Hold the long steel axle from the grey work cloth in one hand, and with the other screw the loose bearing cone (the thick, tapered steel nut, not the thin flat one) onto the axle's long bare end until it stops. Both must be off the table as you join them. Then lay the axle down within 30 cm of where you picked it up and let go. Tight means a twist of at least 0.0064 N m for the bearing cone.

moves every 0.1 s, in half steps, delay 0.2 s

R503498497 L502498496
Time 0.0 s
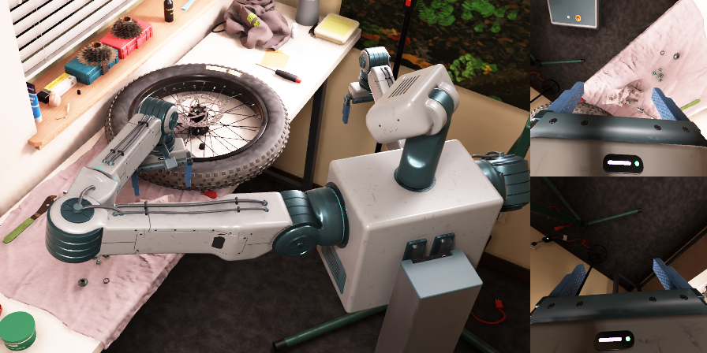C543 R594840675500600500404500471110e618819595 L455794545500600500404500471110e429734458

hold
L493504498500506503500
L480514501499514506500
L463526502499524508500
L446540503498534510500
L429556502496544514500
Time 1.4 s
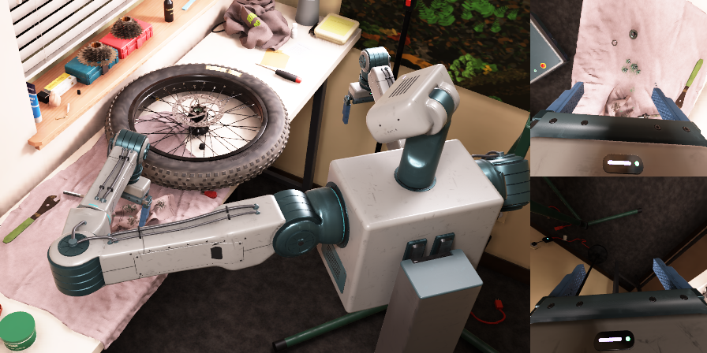C543 R594840675500600500404500471110e618819595 L425821543479597490408484536110e427759459

L437590427459550507500
L453576430463542505500
L465558438468532503500
L477542454476522502500
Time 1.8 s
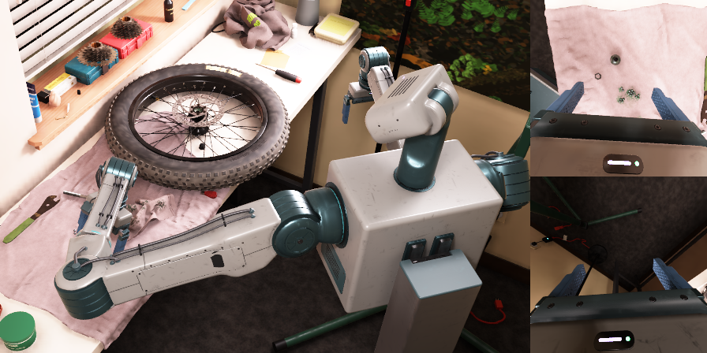C543 R593840675500600500404500471110e618819595 L413837533470592477424491564110e429773456

L489524470484514500500
hold
hold
L501498494
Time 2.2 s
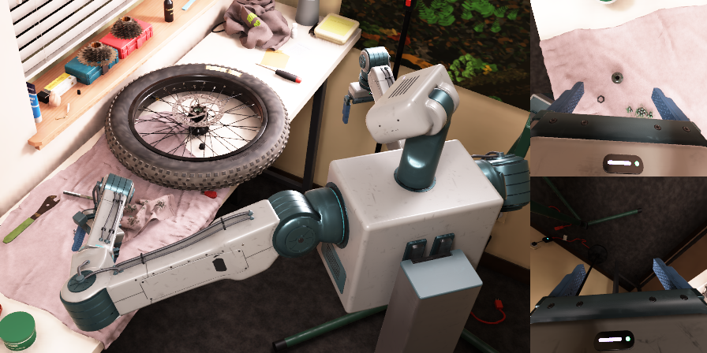C543 R594840675500600500404500471110e618819595 L409844527466589469432500574110e431780454

hold
L502496496
hold
hold
hold
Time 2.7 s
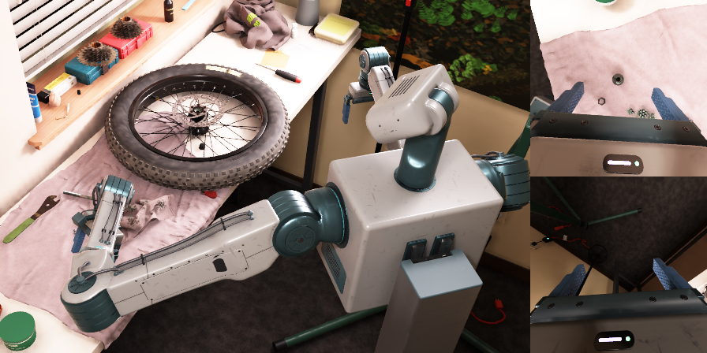C543 R593840675500600500404500471110e618819595 L408845526466588468433500574110e432780454

L505494496
L505492493
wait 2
L505494496
hold
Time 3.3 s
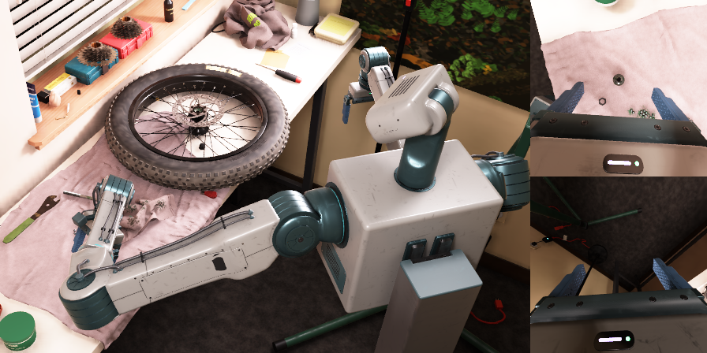C543 R593840675500600500404500471110e618819595 L409845526466588468433500574110e431778454

hold
L503496497501500502460
L503496497501500502460
L502496496500500500460
hold
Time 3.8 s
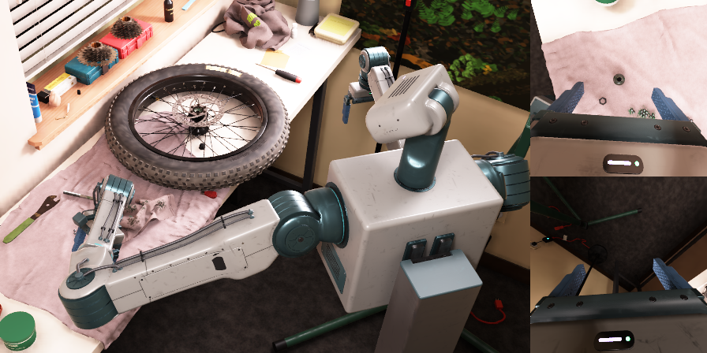C543 R593840675500600500404500471110e618819595 L409844526465588469433500574110e431778454

hold
hold
hold
L503496497501500502460
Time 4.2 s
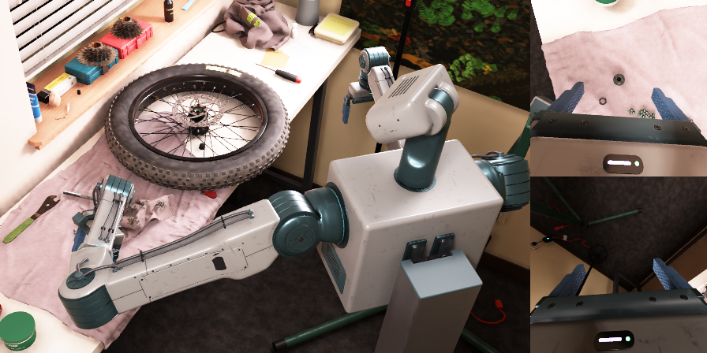C543 R593840675500600500404500471110e618819595 L409844526466589468433500574110e431778454

L503496497501500502462
hold
hold
hold
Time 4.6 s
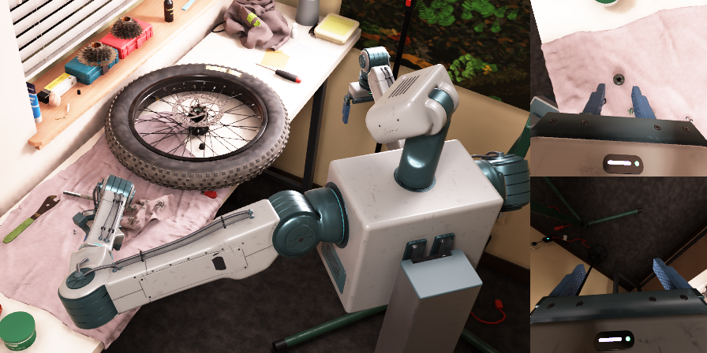C543 R593840675500600500404500471110e618819595 L409844526465588469433500574043e431778454

L502498496
L494516489
L485536481
L480548475498500501500
L480550475
L483544480
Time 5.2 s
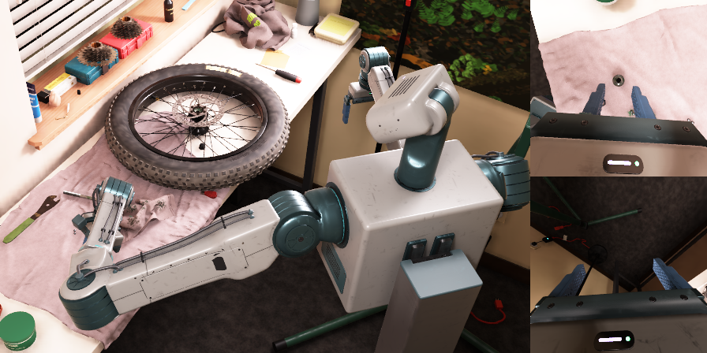C543 R594840675500600500404500471110e618819595 L408847525465589469433500574043e431779453

L486534483
L493522488
hold
hold
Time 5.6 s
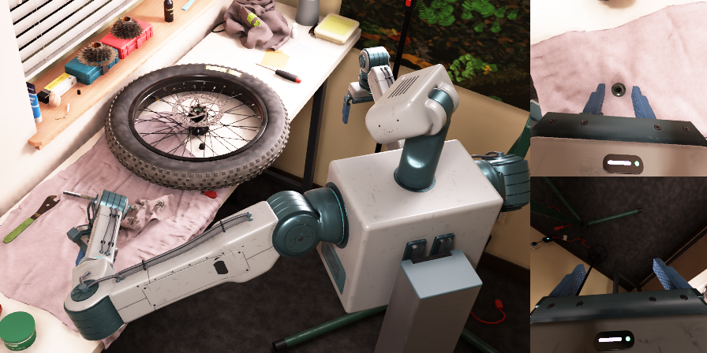C543 R593840675500600500404500471110e618819595 L405855522465588468433500574043e433784452

hold
hold
L502498496500500500460
L502496496500500500460
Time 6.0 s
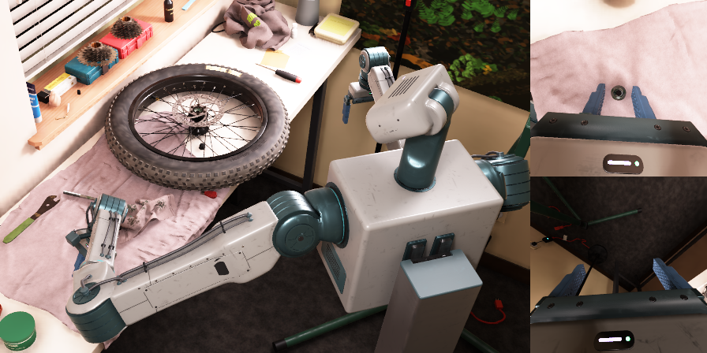C543 R594840675500600500404500471110e618819595 L404856521465588468433500574043e434785451

L503496497500500500460
hold
L503496497501500502463
hold
hold
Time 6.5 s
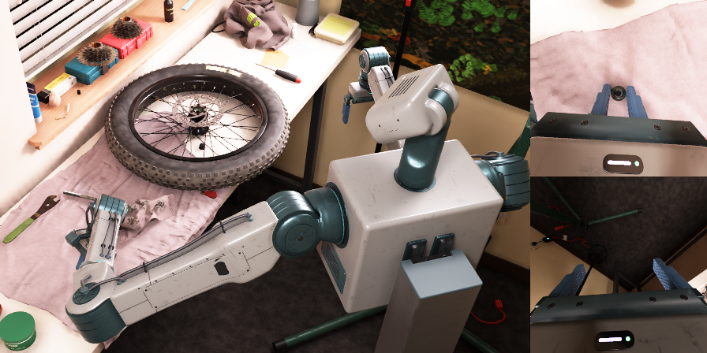C543 R593840675500600500404500471110e618819595 L404856521465588468433500574024e434786451

L503496497500500500500
hold
hold
hold
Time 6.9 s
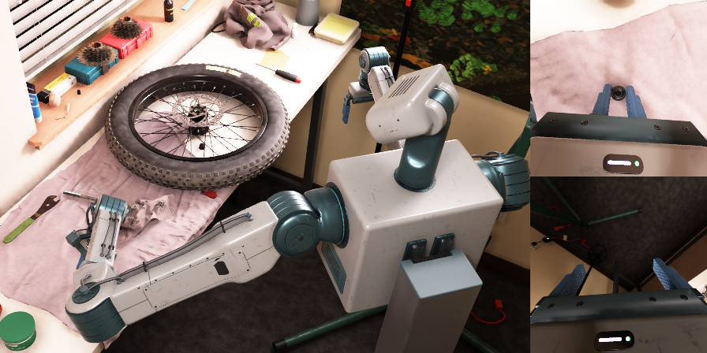C543 R594840675500600500404500471110e618819595 L404856521465588468433499574024e434785451

hold
hold
R501482502504500502460 L500470510503500503500
R499466506511500504460 L502442527505500506500
R496446508516498507460 L504412559512502508500
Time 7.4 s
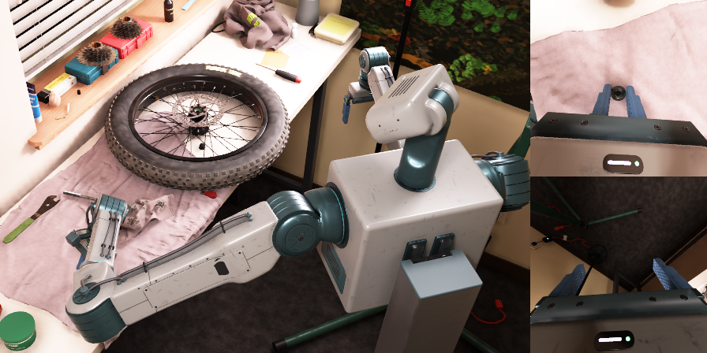C543 R593840675500600500404500471110e618819595 L404856521465588468433500574024e434785451

R495432509522498511500 L510396585520504509500
R489426506526494515460 L517390605529506504500
R484424500528492521461 L523390616535508502500
R477436491524488527500 L530392621540510498500
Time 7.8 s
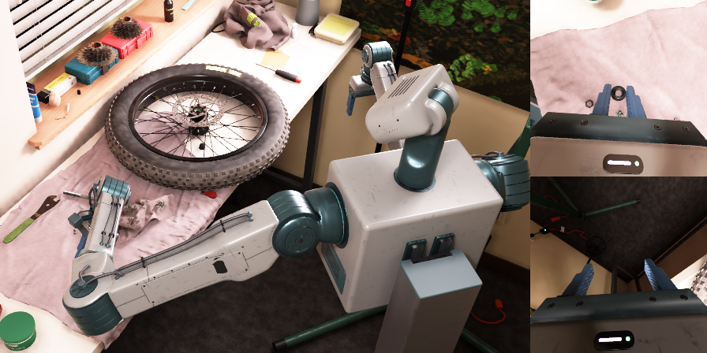C543 R592832677496600509404499470072e618819595 L404844531461589475434492575024e432783454

R469450481523484531500 L536392623543512496500
R463470474517480533500 L546394625545516494500
R462482469512478534500 L553396625545518492500
R458490465508476535500 L563400624546522490500
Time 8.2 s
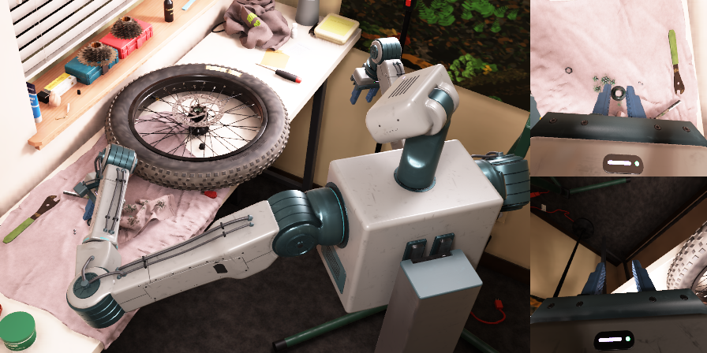C543 R588822675482596522407491463043e620821593 L408827550461592496438477575024e432788461

R458494462506474536500 L572402625545524489500
R456496459504474536500 L582406622544528487500
R456496456502474537500 L592410618544530487500
R457492455499476537500 L601416614541534487500
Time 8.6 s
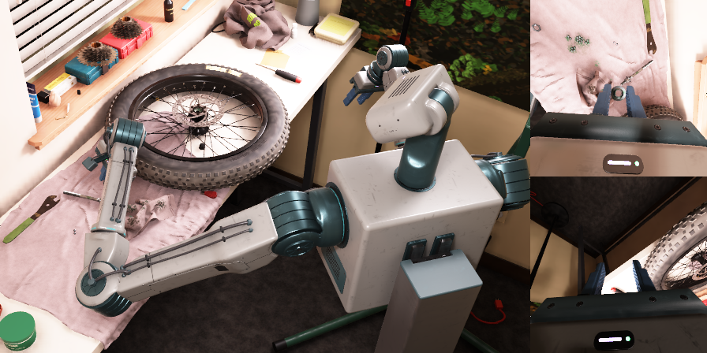C543 R581821670462590522416476451043e623826589 L418812570468592523444462574024e433796473

R459488453499476537500 L612422610540536485500
R462484451499476537500 L622430604537538485500
R464480450499476537500 L631438599536540484500
R464476447498476538500 L640452592533542483500
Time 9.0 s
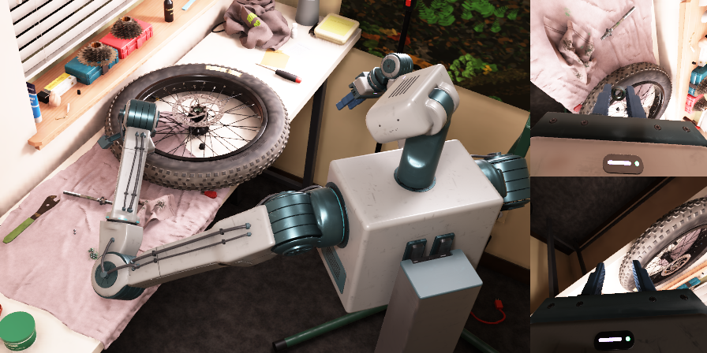C543 R574820663442580516429461441043e627830586 L433800588481586547454450574024e437805488

R465472446498478538500 L650462584532544482500
R470468445498478538500 L656476576528544480500
R471464443497478541500 L661488567525544480500
R476460442496478539500 L664500557522544477500
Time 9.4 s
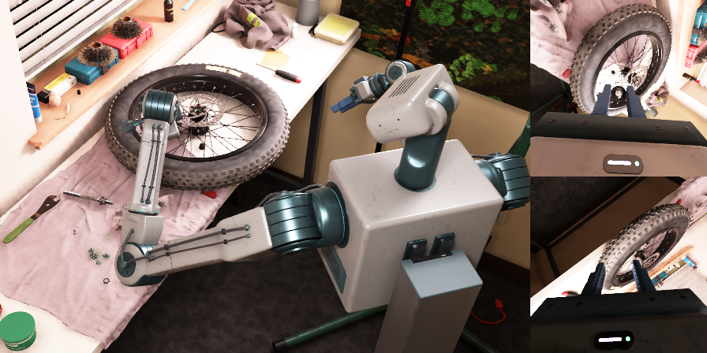C543 R568817656426567507446448433043e630834582 L455793603501577563466441573024e446815505

R477456441496480539500 L667510549521542475500
R479452440496480539500 L667518539517542473500
R480450438496480539500 L668524530516540472500
R482448437495480541500 L668526525514538470500
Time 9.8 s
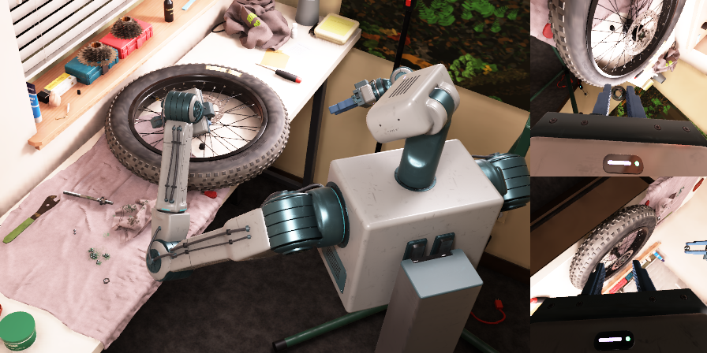C543 R564811647414550497466438429043e633837579 L480793613526568569475436572024e461826518

R483448436493480539500 L667526520513538466500
R484446433493480539500 L669522516512536464500
R481448433493482539500 L668518515514534463500
R474450434492482538500 L669504516515532462500
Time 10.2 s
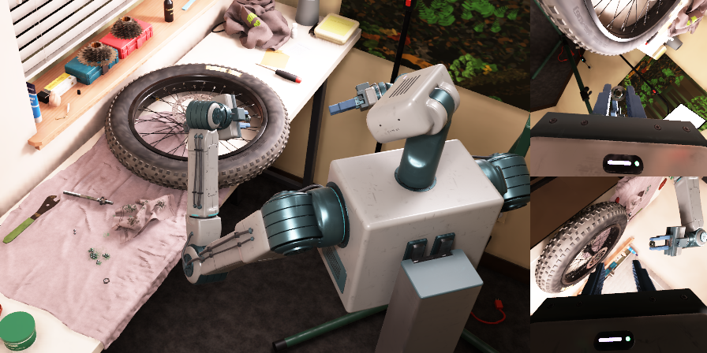C543 R561804637406531487488431429043e635839575 L506798617550556566480434572024e481837525

R463458437491484533500 L663492519517532460500
R461468449493488524500 L640478519515528464500
R462480464497494515500 L609474516513522471500
R472490479 L566478511
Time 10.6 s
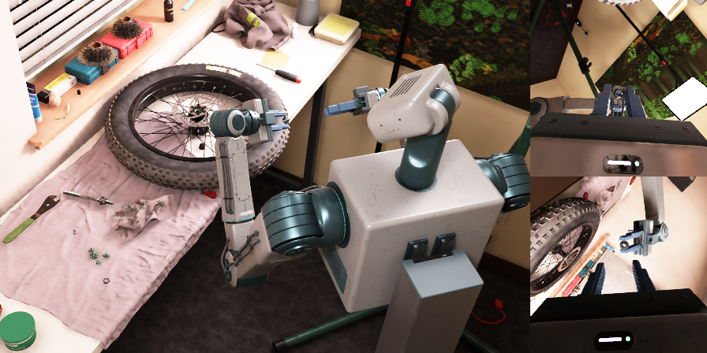C543 R556796627403511477508428431043e632842570 L532799621571539559479432571024e506844529

L534486503
L513492500502502496500
hold
hold
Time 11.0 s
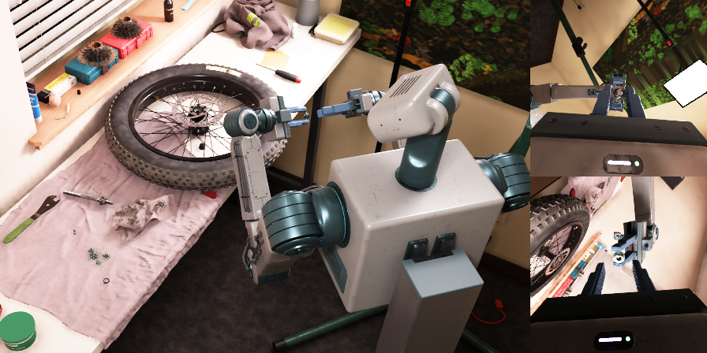C543 R552795624403507475513428432043e627843567 L543796623579529555477431569024e520844532

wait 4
R501496494 L497498497
hold
hold
hold
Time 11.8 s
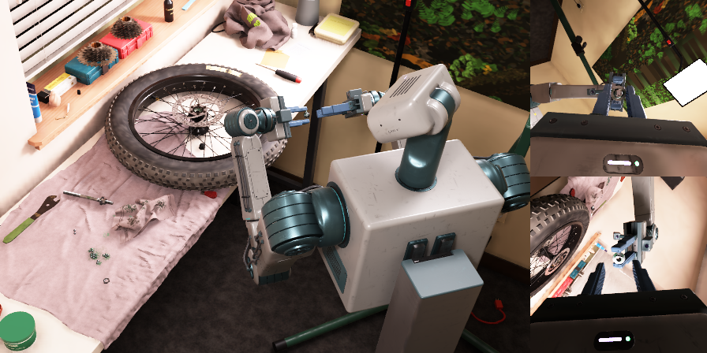C543 R552795624403507475513428432043e626843567 L543796623579528555477431569024e520844532

hold
R492498496500498500500
R485498494
R472498492
R465500490
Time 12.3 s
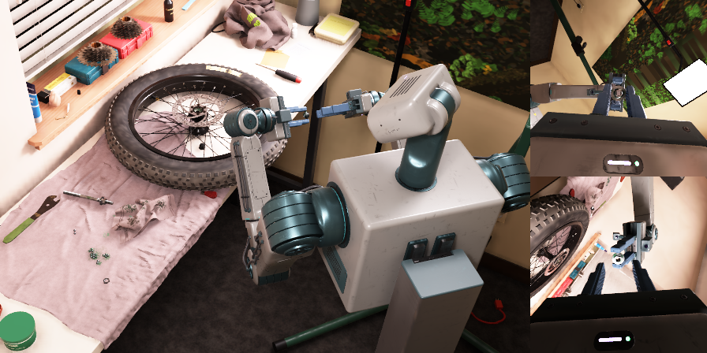C543 R551795624403506475513428432043e626843567 L543796623579528555477431569024e520844532

R460500489
R459500487
R464498488
R472498492
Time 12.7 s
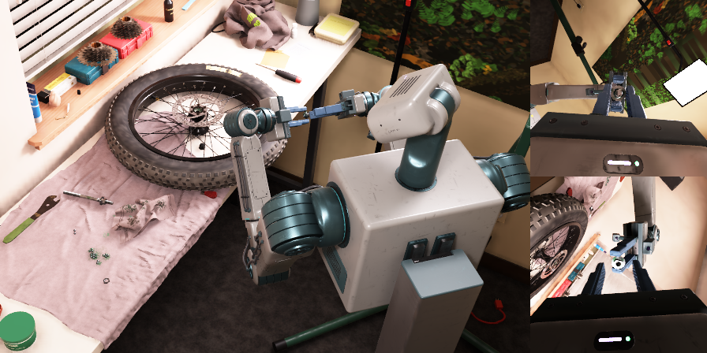C543 R546795623404507474513428432043e621843565 L543796623579528555477431569024e520844532

R484498493
hold
hold
hold
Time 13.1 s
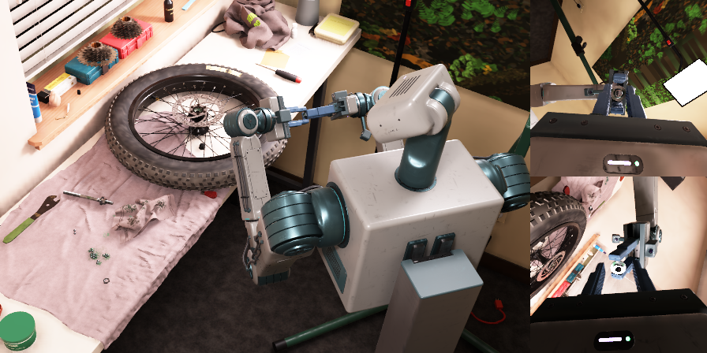C543 R541795622404507474513428432043e615842564 L543796623579528555477431569024e520844532

R500498497500500500460
R500498497500500500460
R500498497500500500460
R502496499500500500460
hold
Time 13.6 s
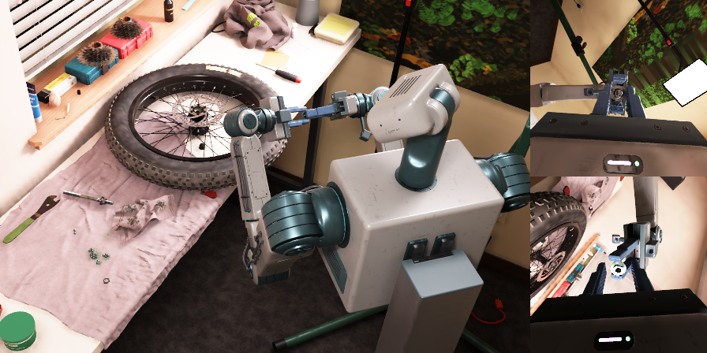C543 R541795621404507474513428432029e615842563 L543796623579528555477431569024e520844532

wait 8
R503496497
hold
hold
L500500497500500500510
hold
hold
hold
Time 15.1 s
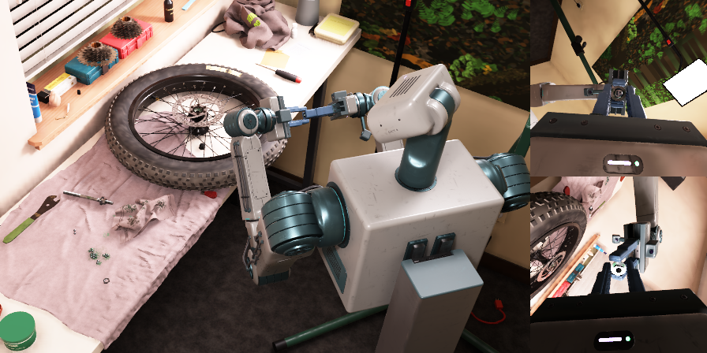C543 R541795621404507474513428432023e615842563 L543796623579528555477431569024e520844532

hold
hold
L485498494500500503500
L458502490
L420508485500496510500
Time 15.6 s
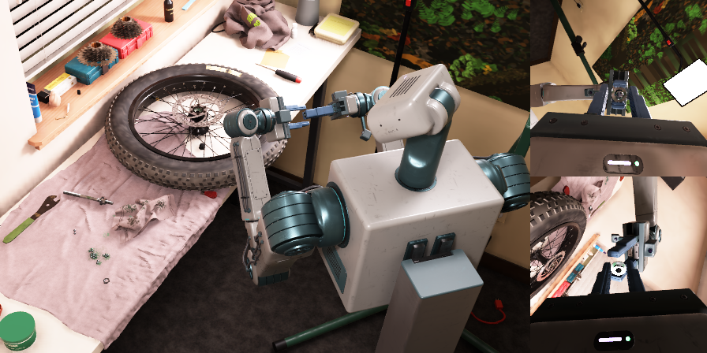C543 R542795622404507474513428432023e615842564 L543797623579528554477432569034e520845532

L385518486500494518500
L357526490501490530500
L342532500500488541500
R500498497522498505500 L337532507501484548500
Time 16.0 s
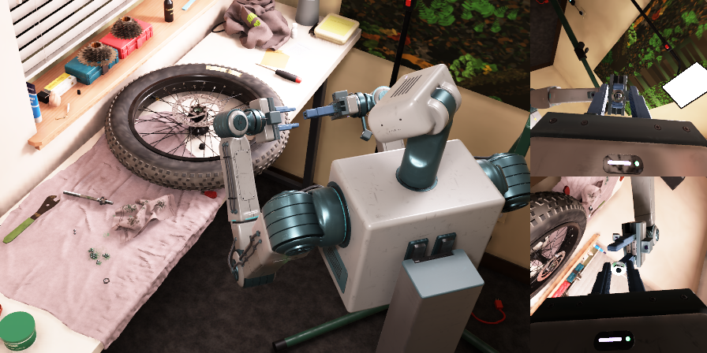C543 R542795622404507474513428432023e615842564 L533798621577532556479431569034e508844529

R503498497562494516500 L335530514502484556500
R503498497603492527500 L334526515501482558500
R503496497626490533500 L334522515498482561500
R502496499636490536500 L330518511497482562500
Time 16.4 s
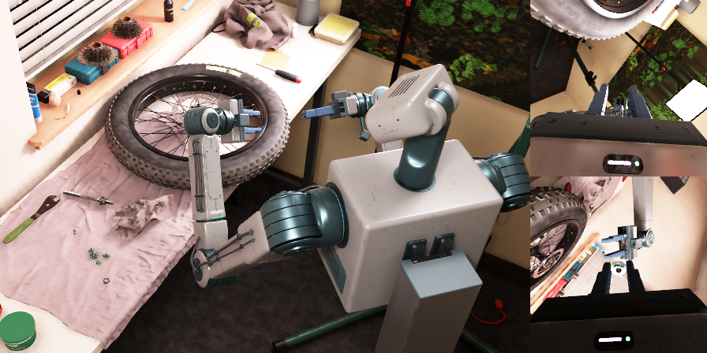C543 R541795621404507474515435425023e615842564 L508803622563548561491427567034e485839524

R502496499637490537500 L330516505494484562500
R503498497640490538500 L330516498491484562500
R503498497640490538500 L329516491487484563500
R503498497640490538500 L329516481483484561500
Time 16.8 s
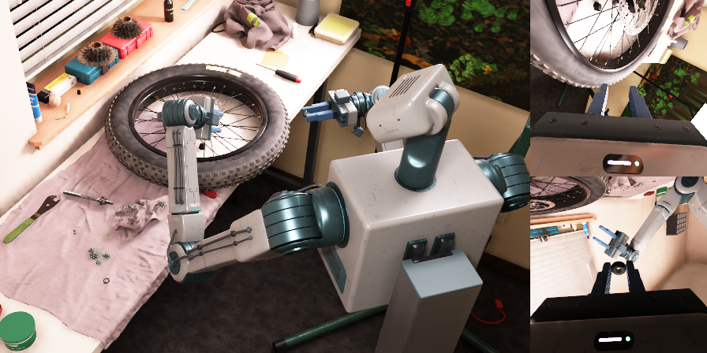C543 R541795621404507474526502404023e615842564 L481807624539566565509427568034e472832523

R503498497640490538500 L331518471479484559500
R503498497640490538500 L335522460475484554500
R503498497641490539500 L339528449471484553500
R503496497641490539500 L345536438467486548500
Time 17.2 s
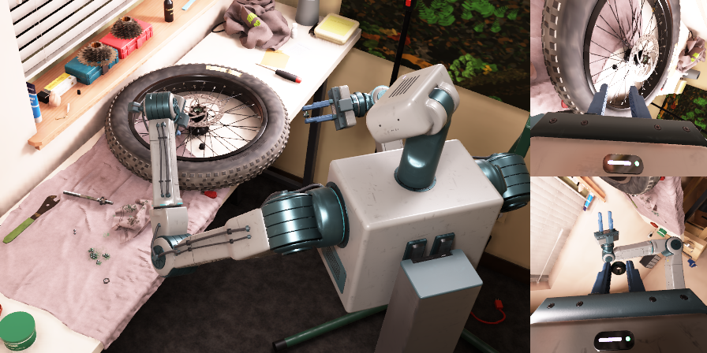C543 R541795621404507474523572434023e615842564 L454810622510579561525439575034e463825521

R504496499641490539500 L353546429463486546500
R509496498613490536500 L361556420461488540500
R516492497565490535500 L373568412458488537500
R527488496515486537500 L387582409456488531500
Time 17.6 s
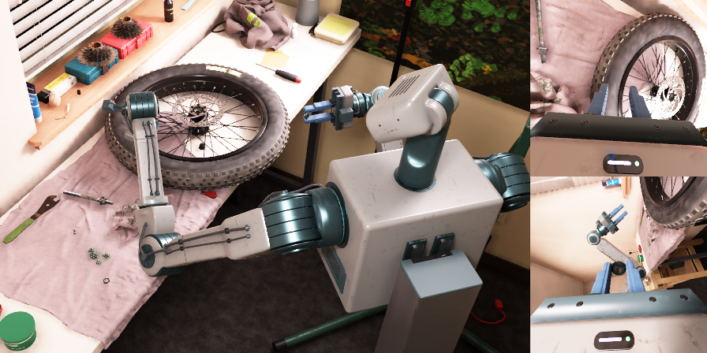C543 R541795621404507474506600504023e615842564 L429816614484587547533460586034e457821518

R543482498480482542500 L402596410458490527500
R559478506463480546500 L425600419462492521500
R572472516455482550500 L452594439473496514500
R584470524451484551500 L474572459484498508500
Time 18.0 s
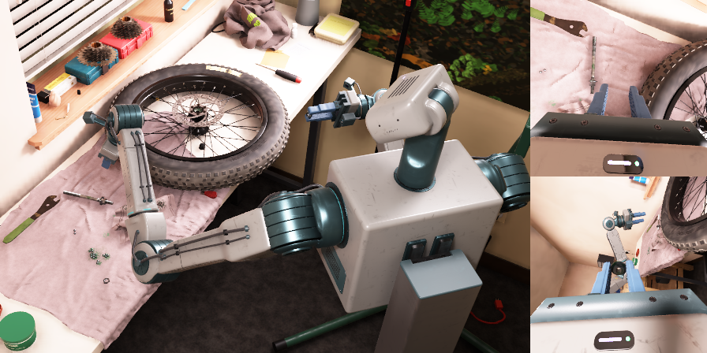C543 R544794621405494468485595527023e619843564 L409828601466591525532486594034e454821512

R595470533450486552500 L489542478
R596472538454490548500
R586478538461492540500
R565484532471496531500
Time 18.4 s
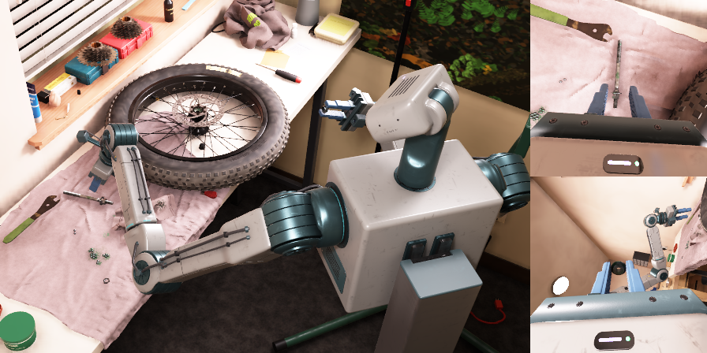C543 R556790624414462465459591500023e627845563 L403841593460591514531499595034e455824507

R539490519
hold
hold
hold
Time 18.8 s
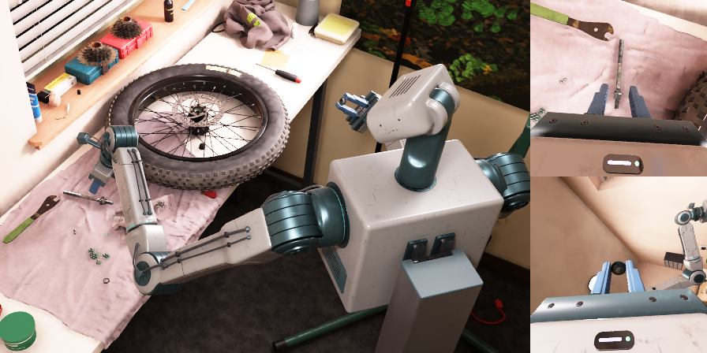C543 R567787630425441471443581483023e633846562 L403842593460591513531500595034e455825506

hold
hold
hold
R503498497 L504496499
R505498496 L506494501
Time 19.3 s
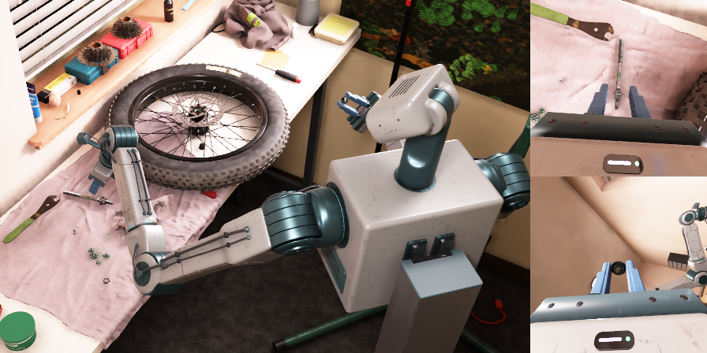C543 R567787630425439472442580482023e633847562 L403842593460591513531500595034e455825506

hold
hold
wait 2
L493526501
L483552504500498500500
